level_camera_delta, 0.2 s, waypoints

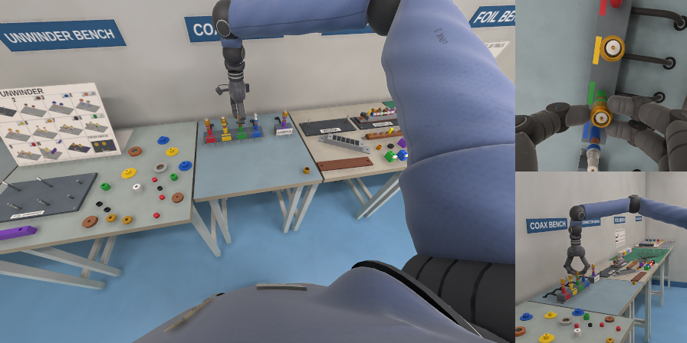R -83 455 700, 0 100 0, -27 0 96, 17, tips 0 -23 159, 15 16 160, -15 16 159. Base. Camera 562, 0 77 64, 100 0 0

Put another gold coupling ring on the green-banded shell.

R498496498499487500512t500495500i500507500m500509500 B499500500
